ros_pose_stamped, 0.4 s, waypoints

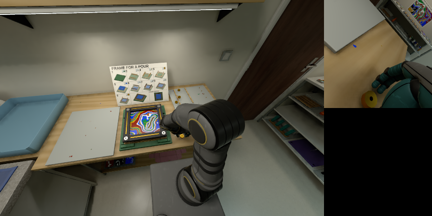R 317 -27 20, 0 0 -100, -1 -100 0, 37, tips 12 14 104, 20 64 105, 5 64 105. Base. Head -9 49. Camera 17 147 652, 65 -10 -75, -15 -99 0
pose: {position: {x: 0.3169, y: -0.0273, z: 0.0202}, orientation: {x: 1.000, y: -0.003, z: -0.001, w: 0.000}}
gripper: {position: 0.0371}
thumb: {thumb_x: 0.0124, thumb_y: 0.0144, thumb_z: 0.1045}
index: {index_x: 0.0197, index_y: 0.0640, index_z: 0.1054}
middle: {middle_x: 0.0054, middle_y: 0.0641, middle_z: 0.1051}
base: {forward: 0.0000, left: 0.0000, turn_left: 0.000}
head: {pan: -0.150, tilt: 0.850}

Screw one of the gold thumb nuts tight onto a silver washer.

pose: {position: {x: 0.3171, y: -0.0277, z: 0.0119}, orientation: {x: 1.000, y: -0.003, z: 0.000, w: 0.000}}
gripper: {position: 0.0366}
thumb: {thumb_x: 0.0125, thumb_y: 0.0157, thumb_z: 0.1045}
index: {index_x: 0.0197, index_y: 0.0626, index_z: 0.1054}
middle: {middle_x: 0.0054, middle_y: 0.0627, middle_z: 0.1051}
base: {forward: -0.0001, left: 0.0001, turn_left: 0.000}
head: {pan: -0.149, tilt: 0.848}
